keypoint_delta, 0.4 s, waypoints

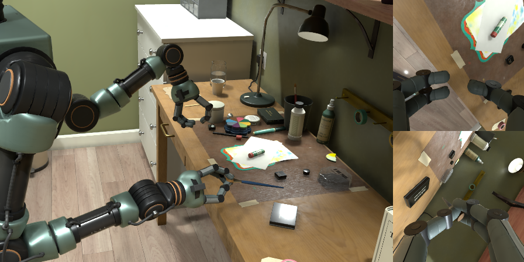R 99 622 1011, 80 12 58, -27 -80 53, 0, tips 0 -5 145, 12 0 144, -12 6 146. L 28 618 1335, 40 91 -12, 87 -42 -27, 22, tips 0 20 129, 12 -19 131, -12 -19 130. Camera 741, 2 43 90, 100 -4 0

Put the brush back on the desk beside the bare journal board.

R523528586432474573415469568t500515492i500491496m500479488 L500500500496502501504498498t500500500i500500500m500500500
